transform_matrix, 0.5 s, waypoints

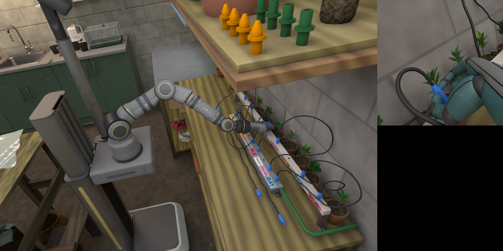R 745 -47 123, 81 47 -36, 52 -85 4, 2, tips 15 28 90, 15 48 92, 6 38 53. Base. Camera 316 -849 814, 5 80 -60, 98 -16 -13
matrix: 0.283 0.519 0.806 0.745 0.219 -0.853 0.473 -0.047 0.934 0.042 -0.355 0.123; gripper: 0.002; thumb: 0.015 0.028 0.090; index: 0.015 0.048 0.092; middle: 0.006 0.038 0.053
base: 0.000 0.000 0.000

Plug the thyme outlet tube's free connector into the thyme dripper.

matrix: 0.345 0.504 0.792 0.746 0.198 -0.864 0.464 -0.047 0.917 -0.003 -0.398 0.114; gripper: 0.000; thumb: 0.017 0.042 0.083; index: 0.019 0.033 0.083
